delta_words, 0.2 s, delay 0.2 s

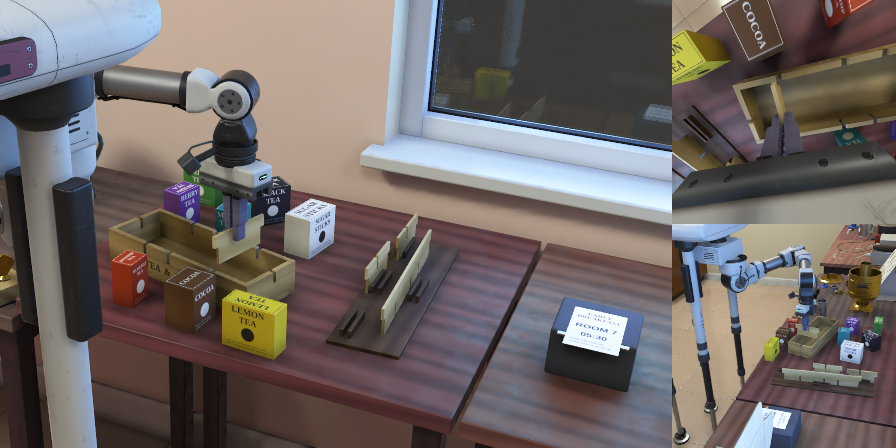R -127 637 1364, 1 100 -1, -81 1 59, 4. Base. Camera 750, 2 41 91, 100 -5 0

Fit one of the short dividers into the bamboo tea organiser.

R left 3 down 3 away 2 tipaway 0 close 4 B500500500
